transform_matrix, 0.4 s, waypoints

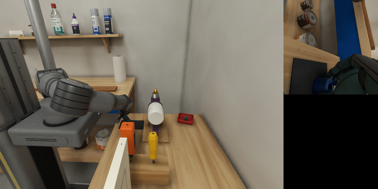R 301 206 22, 31 26 -92, -65 76 0, 26, tips 12 19 105, 17 58 106, 4 57 105. Base. Camera 452 -501 486, -8 92 -38, 100 7 -2
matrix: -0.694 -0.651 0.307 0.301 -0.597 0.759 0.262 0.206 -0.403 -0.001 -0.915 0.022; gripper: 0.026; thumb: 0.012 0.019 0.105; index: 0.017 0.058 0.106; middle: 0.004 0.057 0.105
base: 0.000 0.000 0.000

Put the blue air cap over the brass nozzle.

matrix: -0.694 -0.651 0.307 0.302 -0.597 0.759 0.261 0.206 -0.403 -0.002 -0.915 0.030; gripper: 0.010; thumb: 0.013 0.030 0.102; index: 0.018 0.051 0.103; middle: 0.004 0.054 0.104
